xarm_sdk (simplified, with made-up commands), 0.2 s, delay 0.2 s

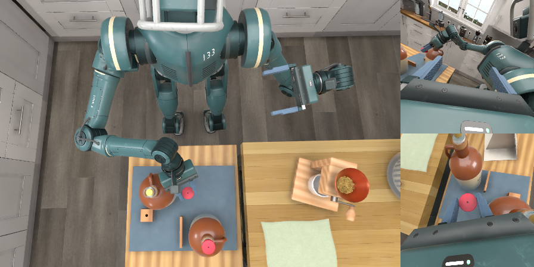R 523 -35 254, 61 24 -76, 36 -93 -1, 40. L 249 237 425, 12 -99 -7, -98 -13 18, 110. Base. Camera 502 5 1111, -21 2 -98, 7 100 0
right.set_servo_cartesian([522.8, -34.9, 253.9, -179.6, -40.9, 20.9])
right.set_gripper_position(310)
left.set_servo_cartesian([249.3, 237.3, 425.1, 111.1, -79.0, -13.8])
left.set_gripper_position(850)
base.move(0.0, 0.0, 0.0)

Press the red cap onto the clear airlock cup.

right.set_servo_cartesian([515.7, -101.5, 320.6, -180.2, -40.7, 17.5])
right.set_gripper_position(6)
left.set_servo_cartesian([249.3, 237.2, 425.2, 111.3, -79.0, -13.9])
base.move(-0.1, 0.0, 0.0)
